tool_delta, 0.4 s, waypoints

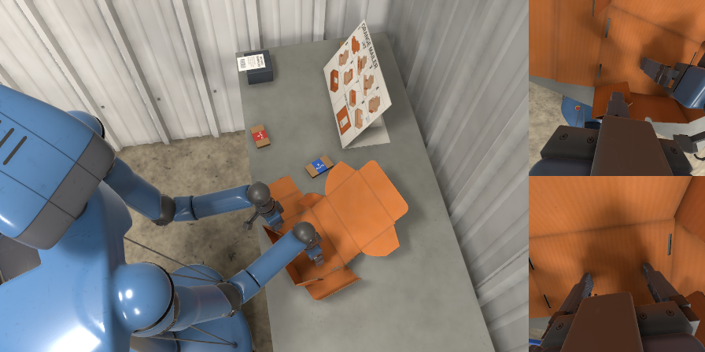R 67 1607 552, 14 99 8, 51 0 -86, 92. L -53 1544 623, 22 97 -11, 49 -21 -85, 0. Base. Camera 2404, -6 88 47, 100 6 0

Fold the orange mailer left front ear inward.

R495501514497499500501 L508467479500500500500 B500500500
